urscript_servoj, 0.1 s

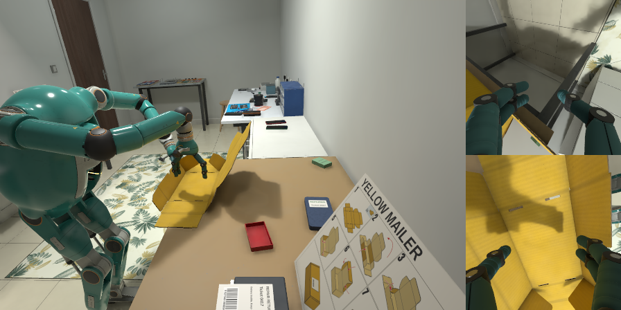R joints 92 31 -63 72 78 -93 -107, 553 -41 881, -1 0 -100, -97 25 1, 104, tips 0 -61 145, 12 60 147, -12 60 147. L joints 35 77 -53 118 47 -21 -21, 438 223 760, 49 -52 -70, 5 82 -57, 45, tips 0 31 146, 12 -31 147, -12 -31 147. Torso joints 450. Base. Camera 834 -971 1357, -10 91 -39, 99 8 -7
servoj([1.6007, 0.5400, -1.1002, 1.2555, 1.3679, -1.6314, -1.8710]) # right
rq_move(45) # right
set_thumb([0.000, -0.061, 0.145]) # right
set_index([0.012, 0.060, 0.147]) # right
set_middle([-0.012, 0.060, 0.147]) # right
servoj([0.6022, 1.3509, -0.9328, 2.0614, 0.8244, -0.3588, -0.3673]) # left
rq_move(164) # left
set_thumb([0.000, 0.031, 0.146]) # left
set_index([0.012, -0.031, 0.147]) # left
set_middle([-0.012, -0.031, 0.147]) # left
set_torso([0.450])
set_base([0.000, 0.000, 0.0000])

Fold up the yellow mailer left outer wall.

servoj([1.5879, 0.5345, -1.0760, 1.2952, 1.4455, -1.6886, -1.9230]) # right
set_index([0.012, 0.060, 0.146]) # right
set_middle([-0.012, 0.060, 0.146]) # right
servoj([0.6023, 1.3492, -0.9344, 2.0598, 0.8249, -0.3600, -0.3688]) # left
set_base([0.000, 0.000, -0.0001])
